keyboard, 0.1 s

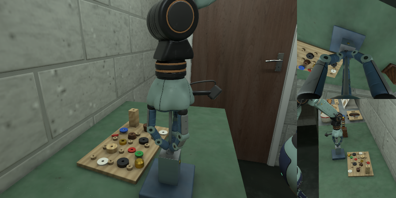R 42 214 343, 1 100 0, -50 0 -86, 1, tips 0 -9 146, 8 3 146, -8 3 146. Base. Camera 1190, -1 30 95, 100 2 0

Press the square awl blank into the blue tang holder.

> r3 w1 x1
